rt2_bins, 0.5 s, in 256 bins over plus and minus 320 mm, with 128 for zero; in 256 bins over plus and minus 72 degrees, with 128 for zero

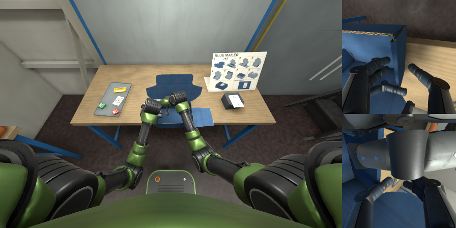R 578 125 912, 18 89 -42, -33 46 82, 21, tips 0 -22 147, 12 16 146, -12 15 147. L 514 104 874, 34 -26 -90, 9 97 -24, 38, tips 0 29 145, 12 -27 146, -12 -27 147. Base. Head 0 58. Camera 100 1 1556, 53 0 -85, 0 -100 0

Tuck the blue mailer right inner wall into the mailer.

0 124 96 139 128 129 131 220 128 135 126 128 128 128 128 128 128 128 136 136 99 131 116 179 128 128 128 128 128 128 128 128 128 128 128 128 128 128
